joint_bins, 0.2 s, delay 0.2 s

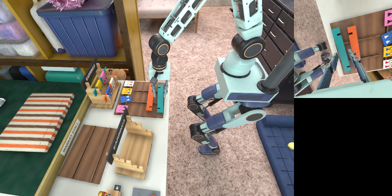R joints -8 23 15 114 -8 44 117, 431 156 59, -1 0 -100, 100 3 -1, 40. Torso joints 272. Base. Camera 406 665 642, 12 -62 -77, -99 -10 -7

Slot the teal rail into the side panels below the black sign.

133 133 134 130 121 123 133 74 128 128 128 128
